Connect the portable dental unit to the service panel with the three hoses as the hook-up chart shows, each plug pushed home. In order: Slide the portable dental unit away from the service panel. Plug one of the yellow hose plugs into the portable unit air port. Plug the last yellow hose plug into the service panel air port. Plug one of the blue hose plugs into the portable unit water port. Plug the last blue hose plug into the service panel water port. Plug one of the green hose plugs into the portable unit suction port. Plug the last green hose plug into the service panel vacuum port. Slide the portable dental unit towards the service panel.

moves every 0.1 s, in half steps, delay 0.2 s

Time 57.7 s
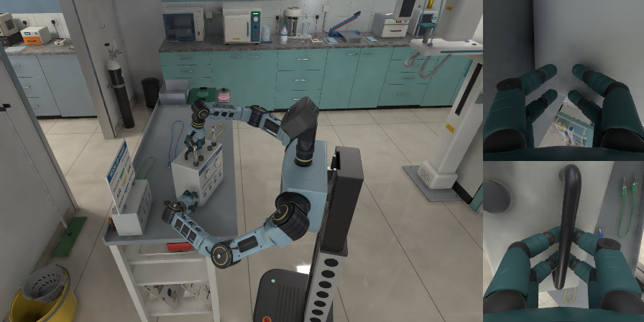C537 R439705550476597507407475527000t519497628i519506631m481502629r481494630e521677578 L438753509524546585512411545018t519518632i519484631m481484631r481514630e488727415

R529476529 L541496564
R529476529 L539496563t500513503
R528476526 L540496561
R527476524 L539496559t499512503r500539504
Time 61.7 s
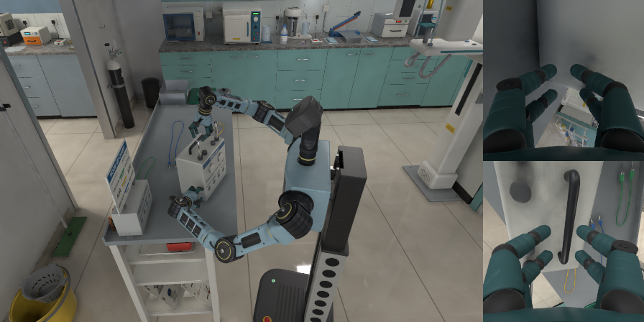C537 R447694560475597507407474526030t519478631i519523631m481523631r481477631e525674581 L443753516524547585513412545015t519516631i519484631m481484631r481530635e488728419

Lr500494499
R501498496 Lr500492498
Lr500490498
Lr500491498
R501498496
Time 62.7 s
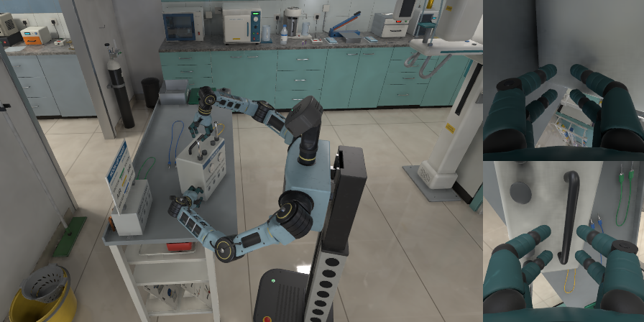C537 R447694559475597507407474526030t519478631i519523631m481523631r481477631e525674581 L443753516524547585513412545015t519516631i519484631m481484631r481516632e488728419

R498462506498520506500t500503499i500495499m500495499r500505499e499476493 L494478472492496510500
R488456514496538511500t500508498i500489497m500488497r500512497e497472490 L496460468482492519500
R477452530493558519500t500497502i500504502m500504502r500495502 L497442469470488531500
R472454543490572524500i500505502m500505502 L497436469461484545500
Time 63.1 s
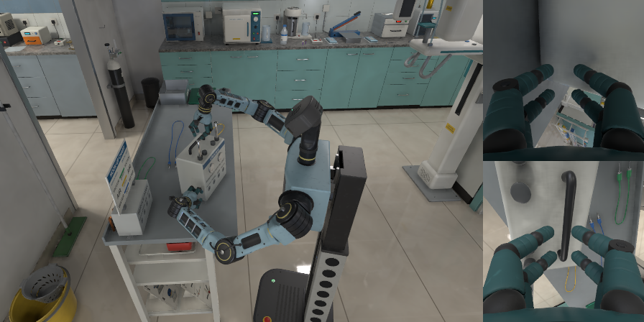C537 R447691560474596507408473530018t518482630i519516630m481517629r481485629e525672580 L443752514522549584514413547024t519520631i519480631m481480631r481519632e488728416

R474460559487580527500t500495501i500507502 L497444464455484553500
R480466572484582530500 L498462456453484557500
R490474589481584531500 L498480452456484556500e486472466
R500484601478584532500 L499492450463486550500
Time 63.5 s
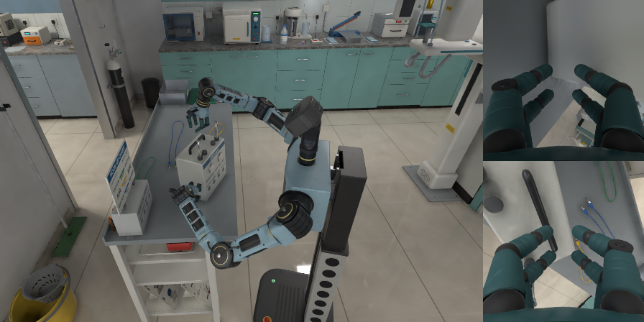C537 R442684566468594513429467562023t518480631i519519631m481519631r481481631e524669579 L442743509503568574527428565025t519521631i519479631m481479631r481520632e484723408

R516500610478582532500 L501494460472488538500
R529518615477582532500 L500494472479492526500
R540536615477580532500 L502496484488496514500
R544548610477578530500
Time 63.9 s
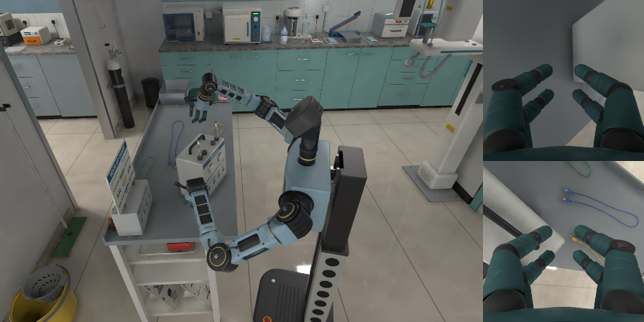C537 R441681585459589520477469592025t518479631i519521631m481520631r481480631e531671585 L440741500474579555538456582025t519521631i519479631m481479631r481520632e483719402

R543552597479568526500 L501498496
R538548578481556520500
R530536555486540514500
R520524536492526510500
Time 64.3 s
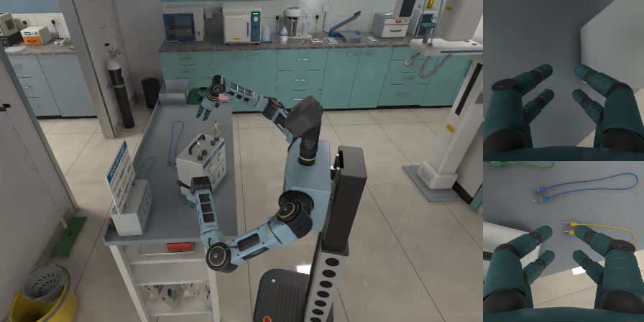C537 R447688601455585526518480596025t518479631i519521631m481520631r481480631e540676590 L440741499470580551539461584025t519521631i519479631m481479631r481520632e482718401

R512512518496516505500
hold
hold
hold
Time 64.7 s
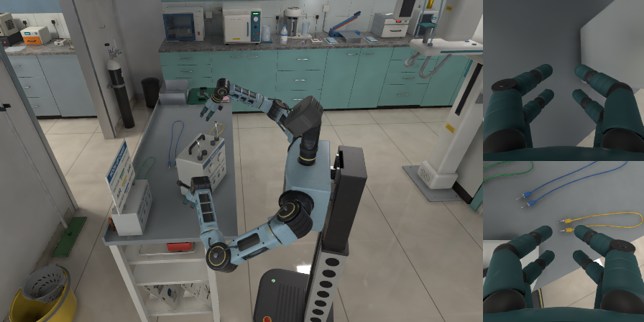C537 R450693609454584529538489592025t518479631i519521631m481520631r481480631e545679593 L440741499470580551539461584025t519521631i519479631m481479631r481520632e482718402

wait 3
L499502497
L497502497
hold
hold
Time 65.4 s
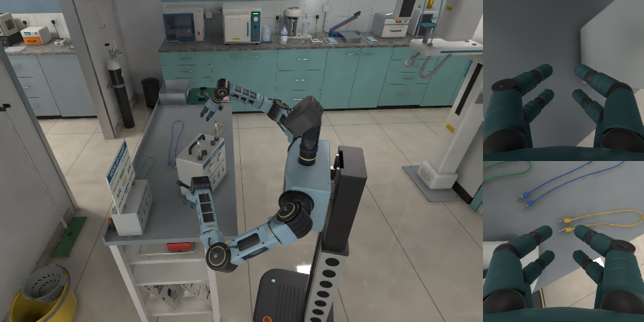C537 R450693609455584530539489592025t518479631i519521631m481520631r481480631e545679593 L440741499470580551539461584025t519521631i519479631m481479631r481520632e482718402

hold
hold
B501495507
B503483521
B505469539
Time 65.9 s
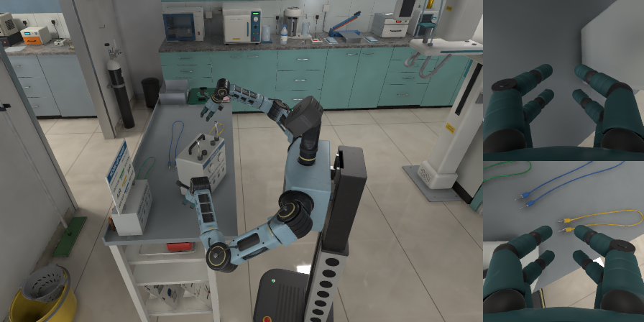C537 R450693609455584530539489592025t518479631i519521631m481520631r481480631e545679593 L440741499470580551539461584025t519521631i519479631m481479631r481520632e483718402

L501500507497500501500 B507459553
B509453560
B509453559
B508459552
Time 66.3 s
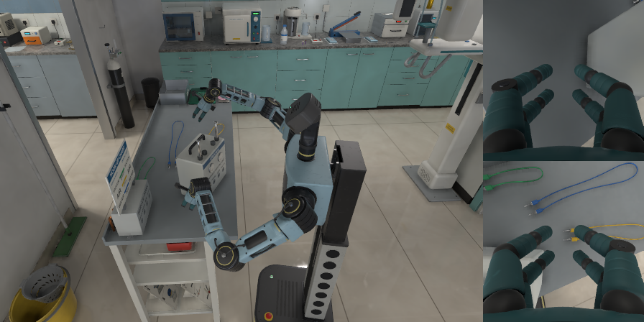C537 R434693607451584524527489596025t518479631i519521631m481520631r481480631e527679604 L437741496464581547528462588025t519521631i519479631m481479631r481520632e493718406

B506471538
B503485520
hold
hold
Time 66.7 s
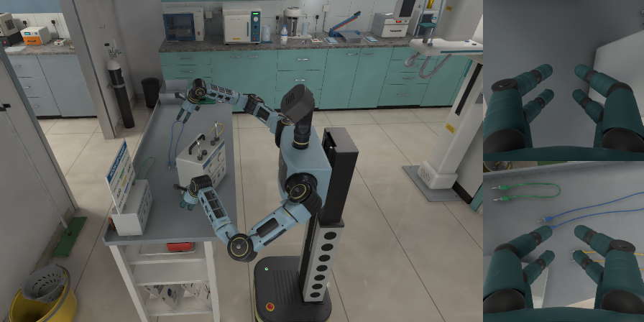C537 R417694604449584517514489598025t518479631i519521631m481520631r481480631e513679611 L434741494458581541517462591025t519521631i519479631m481479631r481520632e500718410

hold
L501500503
hold
hold
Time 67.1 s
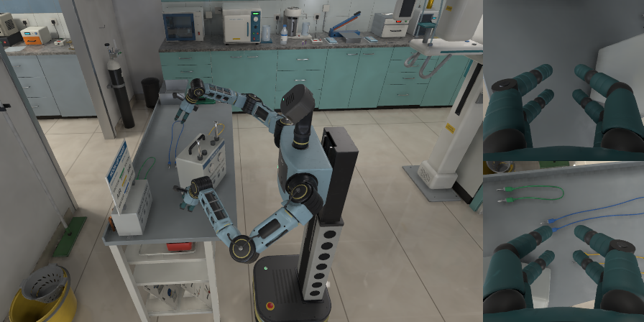C537 R416693602448584517513488598025t518479631i519521631m481520631r481480631e512679612 L435741493457581541516462591025t519521631i519479631m481479631r481520632e501718411

hold
hold
hold
hold
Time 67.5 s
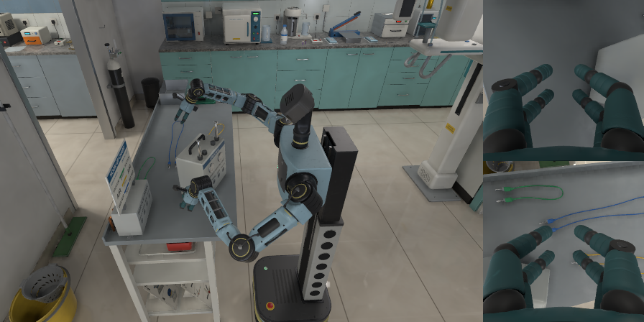C537 R416693603448584517513489598025t518479631i519521631m481520631r481480631e512679612 L434741493457581541516462591025t519521631i519479631m481479631r481520632e501718411

R505508504497506501500
R508518507496512500500
R514538519488526502500
R519558529482540501500
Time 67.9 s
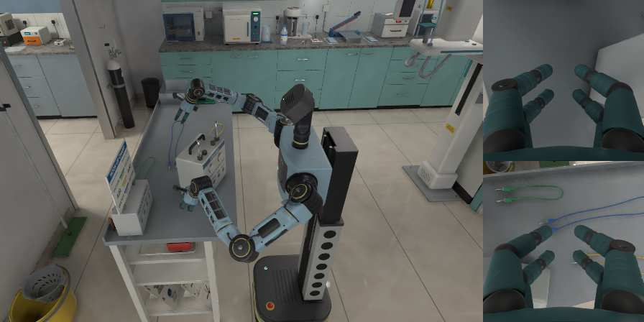C537 R416694603448584517514489598025t518479631i519521631m481520631r481480631e512679612 L434741493457581541516462591025t519521631i519479631m481479631r481520632e501718411

R525584545475558503500
R531604556471570503500
R537620562469580503500
R540626566466584499500
